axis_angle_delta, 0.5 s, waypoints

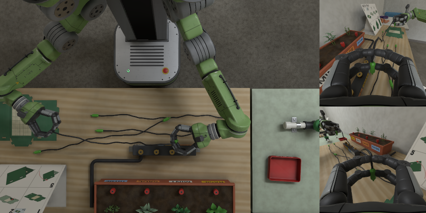R 502 -310 163, 65 74 -18, 75 -66 0, 0, tips 18 -9 132, 18 5 132, -18 11 129, -18 -12 129. L 542 156 184, 30 -91 -28, -95 -31 0, 0, tips 18 9 132, 18 -5 132, -18 -11 129, -18 11 129. Base. Camera 420 132 1183, -2 -2 -100, 0 100 -2

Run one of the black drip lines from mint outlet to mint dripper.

right position: 8.3 17.7 -0.2; rotation: 0.66 -0.54 0.53 7.4; gripper: 0.0; thumb: 0.0 1.9 -1.6; index: 0.0 -2.7 -2.3; middle: 0.0 -2.5 -1.8; ring: 0.0 2.5 -1.7
left position: 11.6 0.6 4.5; rotation: -0.66 -0.32 0.68 15.6; gripper: 0.1; thumb: 0.0 -2.1 -1.6; index: 0.0 2.7 -2.3; middle: 0.0 2.6 -1.8; ring: 0.0 -2.6 -1.8
base: 0.0 0.0 0.0
